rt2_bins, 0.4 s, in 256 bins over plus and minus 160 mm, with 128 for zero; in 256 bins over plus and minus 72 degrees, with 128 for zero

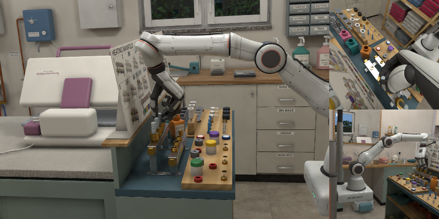R 733 -83 1039, 39 -6 -92, -85 -40 -34, 9, tips 21 53 176, 33 80 177, 9 86 178, -14 60 79, -31 59 72. Base. Camera 450 1349 1435, 17 -95 -25, -98 -17 -5

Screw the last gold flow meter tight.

0 128 128 128 128 128 138 236 126 112 133 129 133 129 129 138 132 128 127 128 128 128 128 128 128 128
